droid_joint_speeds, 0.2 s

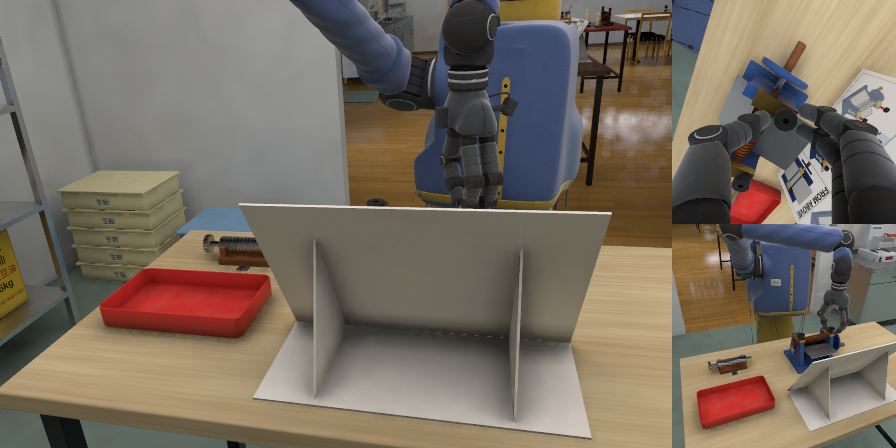R joints 124 9 -105 91 -80 33 130, 738 104 174, 1 0 -100, 77 64 1, 35, tips 0 -29 177, 15 28 178, -15 28 178. Torso joints 449. Camera 1589 312 492, -82 -43 -38, -44 89 -7

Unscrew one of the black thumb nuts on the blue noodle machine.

[0.00, 0.00, 0.00, 0.00, 0.00, 0.00, 0.00, 0.84, 0.000, 0.024, 0.000, 0.000, -0.019, 0.000, 0.000, -0.021, 0.000, 0.000]
